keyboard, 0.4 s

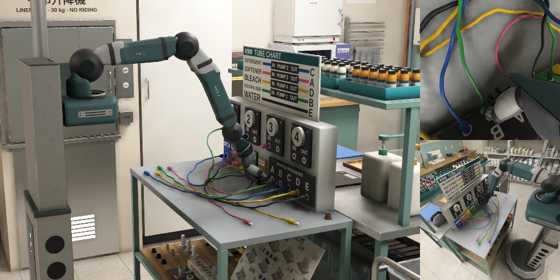R 216 652 2148, 80 50 -33, -19 73 65, 2, tips 14 35 124, 16 59 126, 6 45 63. Camera 707, 0 22 98, 100 0 0

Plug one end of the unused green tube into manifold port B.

> d8 f1 w2 i1 x2
